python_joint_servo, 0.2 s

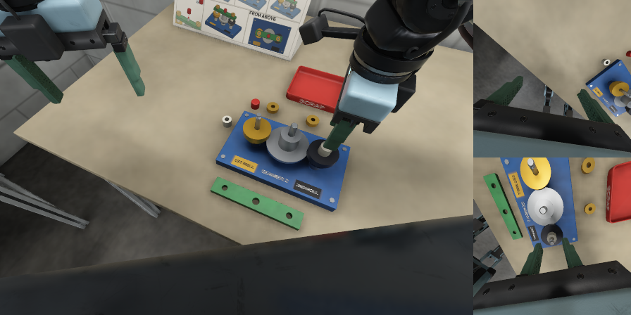R joints 136 50 -89 129 -75 94 22, 388 -192 130, 0 -1 -100, 85 -53 0, 39. L joints 140 39 -88 108 -72 98 -110, 468 164 185, 0 0 -100, 0 -100 0, 110. Torso joints 341. Camera 202 -9 404, 50 -6 -86, -13 -99 0
right.servo_j([2.368, 0.868, -1.548, 2.251, -1.316, 1.641, 0.377])
right.gripper.move(0.039)
left.servo_j([2.440, 0.685, -1.539, 1.879, -1.263, 1.715, -1.921])
left.gripper.move(0.110)
torso.move(0.341)

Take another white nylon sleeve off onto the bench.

right.servo_j([2.316, 0.878, -1.596, 2.277, -1.393, 1.594, 0.383])
left.servo_j([2.439, 0.685, -1.539, 1.879, -1.263, 1.714, -1.920])
